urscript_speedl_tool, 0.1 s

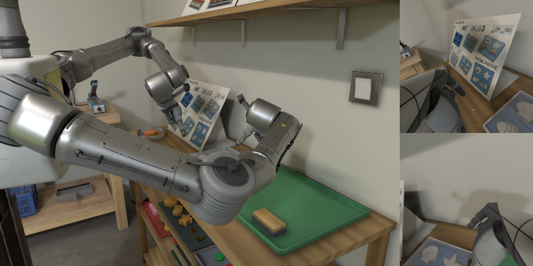R 160 338 963, -41 70 59, 82 0 57, 60, tips 10 -1 134, 16 103 136, 7 47 80, -11 43 71. L -79 334 1089, 33 94 6, 18 0 -98, 60, tips 10 1 134, 16 -103 135, 7 -47 80, -11 -43 71. Base. Camera 480, -1 31 95, 100 4 0

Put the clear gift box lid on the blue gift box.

halt
